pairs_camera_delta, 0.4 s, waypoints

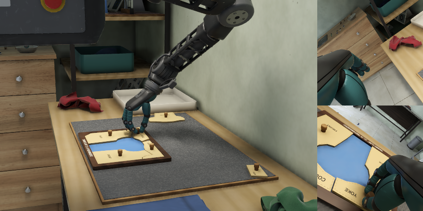R -66 81 1430, 4 97 25, -96 10 -27, 6, tips 16 39 124, 21 60 123, 3 60 123, -12 70 122. L -425 -203 1359, -1 97 25, 29 24 -93, 96, tips 15 12 123, 21 -106 124, 4 -106 125, -13 -107 122. Base. Camera 478, 1 -97 -25

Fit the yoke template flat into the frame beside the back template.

R: position x=+2 y=+3 z=+3 rotation rx=-1.3 ry=-1.4 rz=+3.9 grip=-6 thumb thumb_x=-1 thumb_y=+2 thumb_z=+0 index index_x=+0 index_y=-3 index_z=-1 middle middle_x=+1 middle_y=-3 middle_z=-2 ring ring_x=+0 ring_y=+0 ring_z=+0 | L: position x=+0 y=+0 z=+0 | base forward=+0 left=+0 turn_left=+0.0
